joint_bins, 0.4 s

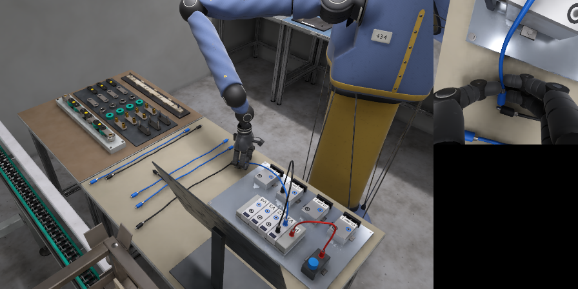R joints 44 84 -84 127 -53 -24 135, 407 -471 5, 6 8 -99, 98 -20 4, 2, tips 0 -18 159, 15 4 159, -15 10 161. Torso joints 870. Base. Camera 1529 -246 1087, -73 -23 -65, -31 95 2

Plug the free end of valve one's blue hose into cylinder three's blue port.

128 128 128 128 128 128 128 0 128 128 128 128 128 128 128 128 128 128 128 128 128
